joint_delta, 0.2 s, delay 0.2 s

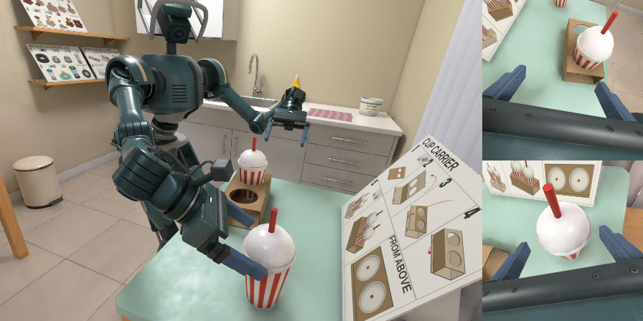R joints 66 29 17 34 -135 84 -69, 679 -450 126, 62 49 -61, 62 -79 0, 110. L joints 49 16 -27 93 -109 83 -31, 538 11 161, 21 -78 -59, -97 -25 -1, 110. Torso joints 362. Base. Camera 821 -746 416, -47 79 -40, 84 53 7

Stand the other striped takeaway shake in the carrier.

R617490466241486363403500 B500500500
